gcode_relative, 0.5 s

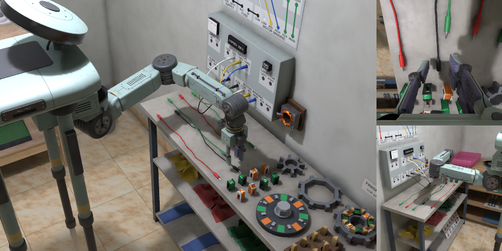R 658 -273 52, 7 1 -100, 100 7 7, 39. Base. Camera -186 -1264 1223, 42 66 -62, 85 -53 1

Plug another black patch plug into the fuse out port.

G91 G1 X0.9 Y-2.3 Z-28.1 A-0.1 B0.1 C2.6 S19.5
